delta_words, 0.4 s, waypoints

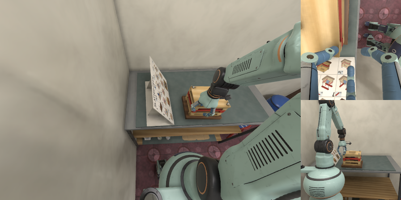R 285 542 285, 0 100 1, -45 0 -89, 53, tips 0 -38 148, 28 16 146, -29 16 147. Base. Camera 737, 0 84 54, 100 0 0

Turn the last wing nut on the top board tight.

R left 28 away 15 tipaway 0 close 4t500507499i500500500m500500500 B500500500
